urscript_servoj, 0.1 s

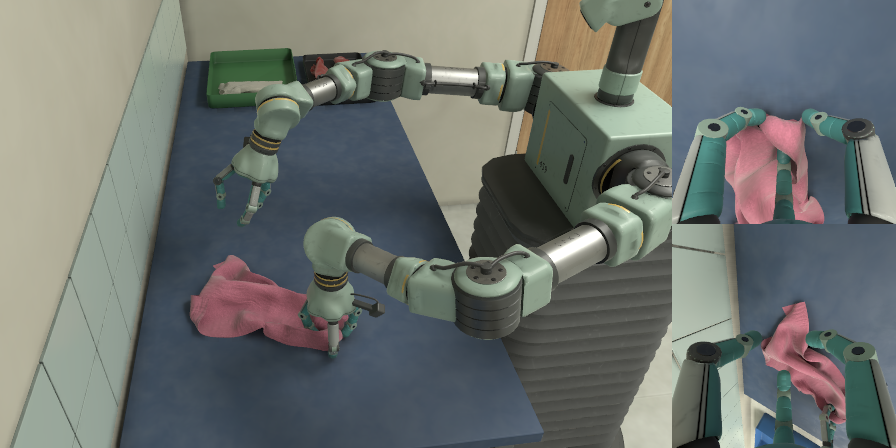R joints 96 12 -93 52 -120 83 37, 735 -83 148, 40 10 -91, -87 35 -34, 58, tips 0 -37 147, 32 18 147, -32 18 146. L joints 87 29 -96 81 -122 98 110, 572 173 17, 0 0 -100, 4 100 0, 47, tips 0 32 147, 28 -16 146, -27 -16 146. Torso joints 344. Base. Camera 660 934 874, -10 -79 -61, -99 13 0
servoj([1.6704, 0.2093, -1.6148, 0.9075, -2.0931, 1.4516, 0.6495]) # right
rq_move(152) # right
set_thumb([0.000, -0.037, 0.147]) # right
set_index([0.032, 0.018, 0.147]) # right
set_middle([-0.032, 0.018, 0.146]) # right
servoj([1.5136, 0.5145, -1.6742, 1.4124, -2.1257, 1.7125, 1.9139]) # left
rq_move(170) # left
set_thumb([0.000, 0.032, 0.147]) # left
set_index([0.028, -0.016, 0.146]) # left
set_middle([-0.027, -0.016, 0.146]) # left
set_torso([0.344])
set_base([0.000, 0.000, 0.0000])

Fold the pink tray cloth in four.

rq_move(151) # right
set_index([0.032, 0.019, 0.147]) # right
rq_move(187) # left
set_thumb([0.000, 0.027, 0.147]) # left
set_index([0.024, -0.014, 0.146]) # left
set_middle([-0.024, -0.014, 0.146]) # left
set_base([0.000, 0.000, -0.0001])
